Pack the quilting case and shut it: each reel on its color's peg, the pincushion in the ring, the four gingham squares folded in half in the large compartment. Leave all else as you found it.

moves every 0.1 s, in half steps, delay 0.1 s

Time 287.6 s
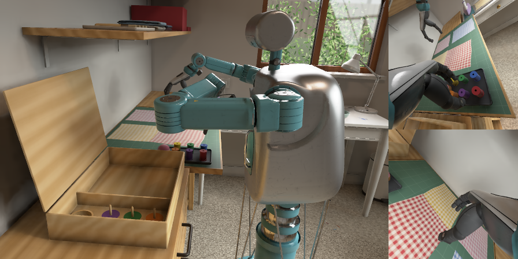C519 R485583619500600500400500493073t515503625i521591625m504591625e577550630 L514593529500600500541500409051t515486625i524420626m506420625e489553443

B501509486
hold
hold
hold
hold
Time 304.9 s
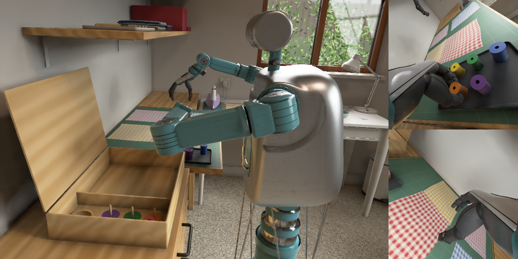C519 R489583620500600500400500497073t515503625i521591625m504591625e583550626 L487621536499600500537500407030t515476624i524431625m506431625e488570441

Lt500501500i500501500m500505500
Lt500498500i500501500m500501500
Lt500493498i500503499m500502499
Lt501487497i499505498m500503498
Lt501489498i499505499
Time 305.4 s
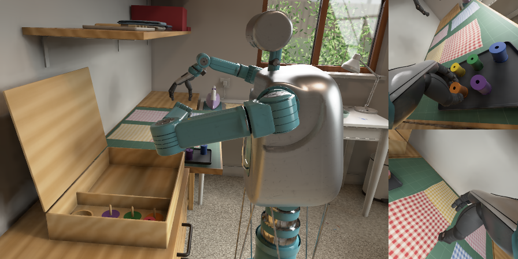C519 R489583620500600500400500497073t515503625i521591625m504591625e583550626 L487621536499600500537500407025t515474624i524434626m506434625e488570441

Li499506499
L500498500t501491498
L500486500m500504499
L500470500e494476501
L500448500
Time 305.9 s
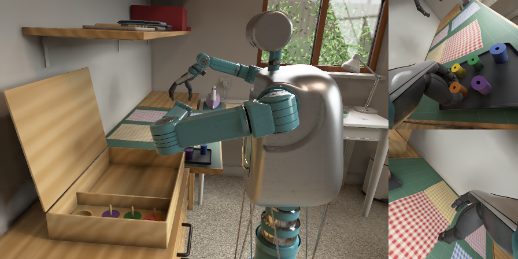C519 R489583620500600500400500497073t515503625i521591625m504591625e583550626 L487619536500600500537500407024t515473624i524434626m506434625e488569441

L500430496
L498422480499498498500
L496422461499494498500
L492434442500492500500t501489497
L490452427500488500500t501488497i499507498m500505498
